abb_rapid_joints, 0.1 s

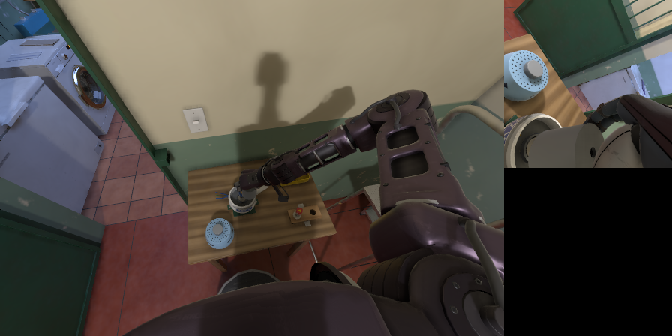R joints 87 40 -136 111 6 -16 43, 436 -78 209, 36 -4 -93, 9 100 -1, 49, tips 13 7 105, 20 69 105, 5 69 105, -8 34 48, -18 34 44. Torso joints 926. Base. Head -13 56. Camera 122 -18 796, 55 -12 -82, -22 -98 0
MoveAbsJ [87.3,40.0,-135.6,110.6,6.3,-16.3,43.1], vmax, fine, tool0;
g_MoveTo 49.5;
Set_thumb [12.8,6.8,104.6];
Set_index [20.0,68.8,105.2];
Set_middle [5.2,68.8,104.9];
Set_ring [-8.1,34.5,47.8];
Set_little [-17.9,33.7,43.6];
Set_torso [926.4];
Set_base [0.0,0.0,0.0];
Set_head [-12.8,55.5];

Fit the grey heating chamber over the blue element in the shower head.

MoveAbsJ [84.2,34.3,-133.6,102.7,7.4,-13.6,43.6], vmax, fine, tool0;
g_MoveTo 34.9;
Set_thumb [15.5,41.3,96.6];
Set_index [18.6,51.2,102.3];
Set_middle [4.9,51.1,100.1];
Set_ring [-8.2,34.6,47.5];
Set_little [-17.6,33.8,43.6];
Set_base [-0.1,-0.2,0.0];
Set_head [-12.7,55.4];
